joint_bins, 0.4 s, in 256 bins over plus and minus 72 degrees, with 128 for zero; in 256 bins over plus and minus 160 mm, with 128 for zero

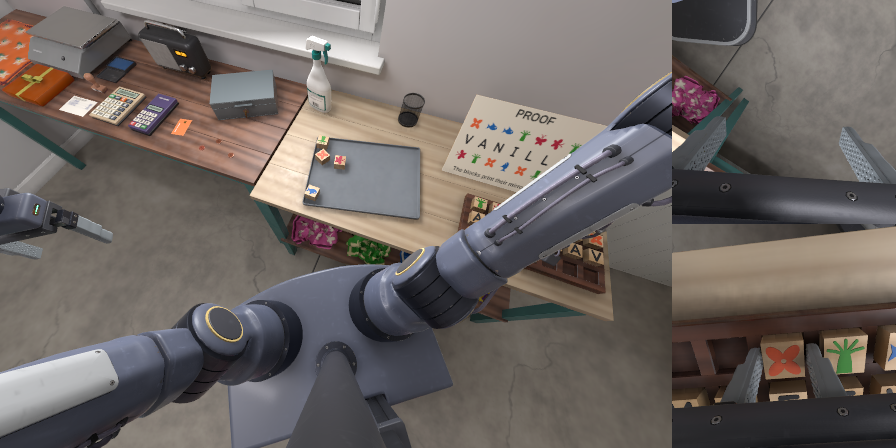R joints 58 21 -27 110 13 31 -55, 123 -568 39, 0 0 -100, 59 81 0, 42. L joints 26 -10 0 105 -18 76 -23, 289 411 295, 0 0 -100, 0 100 0, 110. Torso joints 427. Base. Head -14 66. Camera 29 -15 709, 40 -10 -91, -25 -97 0

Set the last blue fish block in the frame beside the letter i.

123 121 124 129 123 134 133 97 128 128 128 128 128 128 128 255 128 128 128 128 128 128
